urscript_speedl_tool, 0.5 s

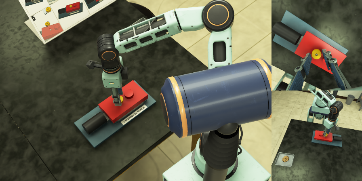R -168 1196 790, 0 100 0, 7 0 100, 39. Base. Camera 1295, -7 83 56, 100 9 0

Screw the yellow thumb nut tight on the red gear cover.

speedl(in_tool([-0.001, -0.001, 0.008, 0.00, 0.00, -0.13]), a=5)
rq_move(255)
set_base([0.000, 0.000, 0.000])
